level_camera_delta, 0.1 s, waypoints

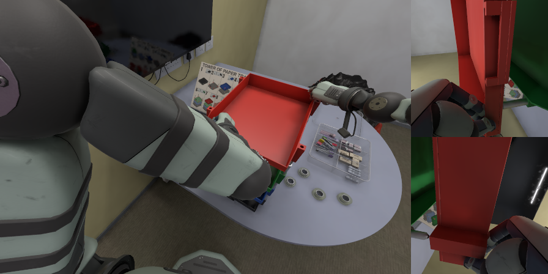R 380 322 471, 28 61 74, -81 -26 52, 0, tips 13 32 104, 20 40 105, 5 42 105, -9 36 47. L 21 345 331, -49 71 51, -57 18 -80, 0, tips 13 -32 104, 21 -40 105, 5 -42 105, -8 -36 47. Base. Camera 707, 0 75 66, 100 0 0

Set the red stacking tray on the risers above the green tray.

R501506498502499499500t512534479i493482490m497477481r500500500 L500507499501500500500t506464478i492518490m498520485r500501501 B500500500
